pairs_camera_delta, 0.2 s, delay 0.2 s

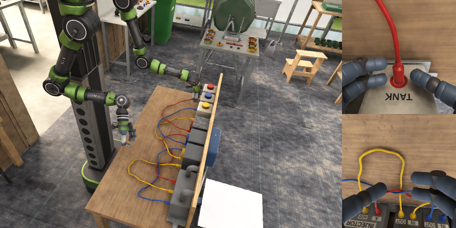R -221 163 1224, 21 84 49, 20 -53 83, 29, tips 0 -24 129, 12 23 131, -12 23 131. L 201 -106 1672, 13 79 60, 38 -60 71, 28, tips 0 23 128, 12 -23 131, -12 -22 131. Base. Camera 1895, 8 -74 -67

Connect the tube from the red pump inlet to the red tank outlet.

R: position x=-1 y=+0 z=+0 rotation rx=+0.0 ry=+0.1 rz=-0.1 grip=+1 thumb thumb_x=+0 thumb_y=+1 thumb_z=+0 index index_x=+0 index_y=+0 index_z=+0 middle middle_x=+0 middle_y=+0 middle_z=+0 | L: position x=-73 y=-58 z=-22 rotation rx=+2.5 ry=+4.9 rz=-5.9 grip=+5 thumb thumb_x=+0 thumb_y=+4 thumb_z=+1 index index_x=+0 index_y=-3 index_z=+0 middle middle_x=+0 middle_y=-4 middle_z=+0 | base forward=+0 left=+0 turn_left=+0.0
